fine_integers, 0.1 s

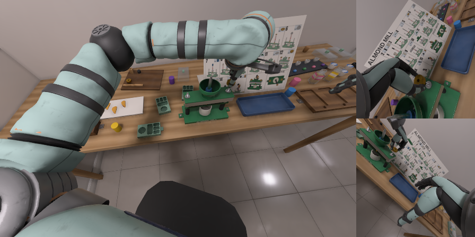R 443 -294 241, 0 0 -100, 92 39 0, 81, tips 13 -10 103, 20 88 104, 5 89 105. L 555 -45 171, 0 0 -100, -100 6 0, 13, tips 13 -22 105, 13 -56 105, 5 -37 53. Base. Head 17 46. Camera 172 22 469, 51 21 -84, 29 -96 -6
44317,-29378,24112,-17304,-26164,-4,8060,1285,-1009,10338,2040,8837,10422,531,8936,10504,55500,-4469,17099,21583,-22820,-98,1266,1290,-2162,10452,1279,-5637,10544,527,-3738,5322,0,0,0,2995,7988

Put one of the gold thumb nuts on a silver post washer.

44300,-29376,24120,-17308,-26169,7,8060,1299,-972,10368,2035,8843,10419,537,8941,10499,55322,-4460,16622,21578,-22817,-102,0,1403,-3699,10053,1504,-4060,10057,528,-3741,5315,-2,-4,0,2993,7985
